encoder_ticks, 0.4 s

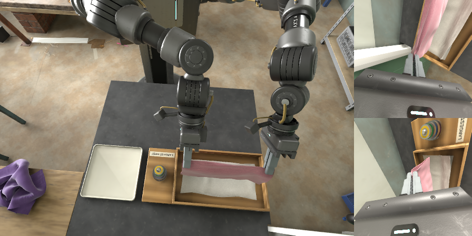R joints 117 -15 -126 52 -67 8 85, 734 -17 175, 61 -17 -77, -74 21 -64, 3. L joints 115 19 -123 63 -43 10 -143, 798 206 174, 61 -18 -77, -74 22 -64, 4. Torso joints 583. Camera 859 -79 718, -44 11 -89, 21 98 1
3385,1874,612,2645,1291,2136,3020,3,3355,2265,653,2768,1556,2167,426,4,583

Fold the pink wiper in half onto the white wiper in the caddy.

3248,1832,635,2395,1327,1993,2851,6,3255,2207,650,2594,1691,2144,379,6,582
